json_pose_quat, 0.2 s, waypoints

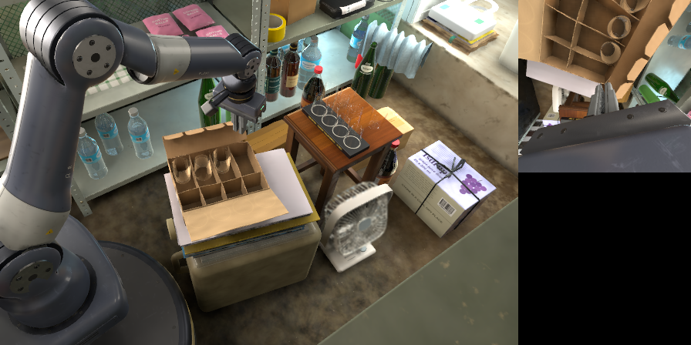R 577 60 591, 8 7 -99, -35 93 4, 5. Base. Camera 149 -454 1298, 42 43 -80, 75 -65 5
{"arm": {"position": [0.577, 0.060, 0.591], "rotation": [0.047, -0.179, 0.982, 0.030], "gripper": 0.005}, "base": [0.000, 0.000, 0.000]}

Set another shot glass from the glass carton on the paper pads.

{"arm": {"position": [0.544, 0.069, 0.563], "rotation": [0.012, -0.339, 0.941, 0.008], "gripper": 0.007}}
